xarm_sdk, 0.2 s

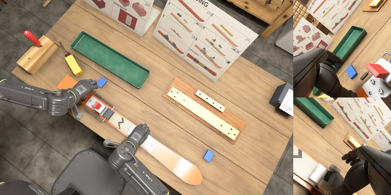R 492 -97 95, 0 0 -100, 100 0 0, 81, tips 13 -8 104, 18 87 105, 3 87 105, -10 88 102, -24 85 87. L 516 176 130, 3 12 -99, -100 8 -2, 66, tips 13 0 105, 17 -78 106, 4 -79 106, -10 -78 102, -23 -80 90. Base. Camera 474 -145 972, 20 12 -97, 58 -81 2
right.set_servo_cartesian([491.8, -96.9, 95.0, 179.9, 0.3, 89.9])
right.set_gripper_position(850)
right.move_thumb(13.0, -8.2, 103.9)
right.move_index(17.6, 86.9, 105.0)
right.move_middle(2.9, 87.4, 105.4)
right.move_ring(-10.5, 87.6, 101.7)
right.move_little(-23.5, 85.4, 87.2)
left.set_servo_cartesian([515.8, 176.0, 129.5, -178.7, 7.1, -94.6])
left.set_gripper_position(694)
left.move_thumb(13.0, -0.1, 104.7)
left.move_index(17.4, -78.4, 105.6)
left.move_middle(3.7, -78.6, 105.7)
left.move_ring(-10.5, -78.4, 102.2)
left.move_little(-23.4, -79.5, 90.0)
base.move(0.0, 0.0, 0.0)

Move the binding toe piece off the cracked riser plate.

right.set_servo_cartesian([491.7, -97.1, 94.6, 179.9, 0.3, 89.9])
right.move_thumb(13.1, -8.4, 104.5)
right.move_index(17.6, 87.2, 105.2)
right.move_middle(3.0, 87.6, 105.4)
right.move_ring(-10.5, 87.8, 101.7)
right.move_little(-23.7, 86.1, 86.8)
left.set_servo_cartesian([495.4, 121.5, 128.7, -180.0, 0.4, -90.7])
left.set_gripper_position(695)
left.move_thumb(13.0, -0.2, 104.8)
left.move_middle(3.7, -78.7, 105.8)
left.move_little(-23.1, -79.1, 90.0)
base.move(0.0, 0.1, 0.0)
